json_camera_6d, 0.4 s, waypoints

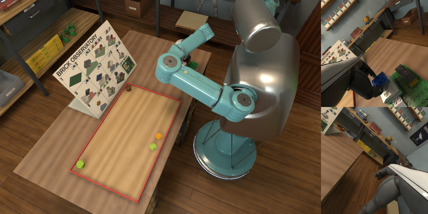R 283 -575 1202, -1 55 83, -82 -48 31, 96, tips 15 -12 123, 21 106 124, 4 106 125. L 115 -281 1107, -1 55 83, 88 40 -26, 14, tips 15 -27 124, 16 -68 125, 7 -45 63. Base. Camera 888, 1 -55 -83
{"right": {"position": [0.283, -0.575, 1.202], "rotation": [-0.573, 0.679, -0.458, -0.820, -0.482, 0.310], "gripper": 0.096, "thumb": [0.015, -0.012, 0.123], "index": [0.021, 0.106, 0.124], "middle": [0.004, 0.106, 0.125]}, "left": {"position": [0.115, -0.281, 1.107], "rotation": [0.476, -0.732, 0.488, 0.880, 0.400, -0.258], "gripper": 0.014, "thumb": [0.015, -0.027, 0.124], "index": [0.016, -0.068, 0.125], "middle": [0.007, -0.045, 0.063]}, "base": [0.000, 0.000, 0.000]}

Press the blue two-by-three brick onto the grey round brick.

{"right": {"position": [0.283, -0.575, 1.202], "rotation": [-0.562, 0.689, -0.458, -0.827, -0.475, 0.300], "gripper": 0.096, "thumb": [0.015, -0.012, 0.123], "index": [0.021, 0.106, 0.124], "middle": [0.004, 0.106, 0.125]}, "left": {"position": [0.112, -0.277, 1.113], "rotation": [0.486, -0.729, 0.482, 0.874, 0.409, -0.262], "gripper": 0.000, "thumb": [0.017, -0.044, 0.119], "index": [0.018, -0.051, 0.120], "middle": [0.007, -0.045, 0.063]}, "base": [0.000, 0.000, 0.000]}
